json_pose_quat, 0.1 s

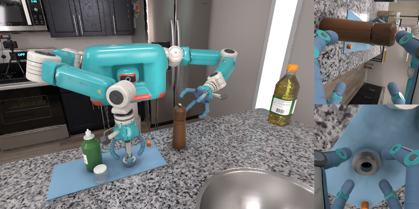R 525 -80 42, 0 0 -100, -100 3 0, 56, tips 0 -35 123, 35 0 123, 0 35 123, -35 0 123. L 420 202 135, 45 -84 -30, 73 15 67, 97, tips 0 56 123, 55 0 123, 0 -55 123, -55 0 123. Base. Camera 1014 -120 410, -89 26 -37, 29 96 -3
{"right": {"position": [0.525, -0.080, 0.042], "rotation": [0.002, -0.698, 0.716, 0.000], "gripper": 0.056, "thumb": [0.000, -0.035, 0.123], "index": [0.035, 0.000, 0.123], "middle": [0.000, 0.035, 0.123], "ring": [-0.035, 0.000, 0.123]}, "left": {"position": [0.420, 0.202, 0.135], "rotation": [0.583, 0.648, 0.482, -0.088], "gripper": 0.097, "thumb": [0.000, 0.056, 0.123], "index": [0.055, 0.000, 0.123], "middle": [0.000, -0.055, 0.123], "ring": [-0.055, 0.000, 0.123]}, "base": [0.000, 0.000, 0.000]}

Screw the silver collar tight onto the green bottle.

{"right": {"position": [0.525, -0.081, 0.025], "gripper": 0.047, "thumb": [0.000, -0.030, 0.123], "index": [0.030, 0.000, 0.123], "middle": [0.000, 0.031, 0.123], "ring": [-0.031, 0.000, 0.123]}, "left": {"thumb": [0.000, 0.055, 0.123]}}
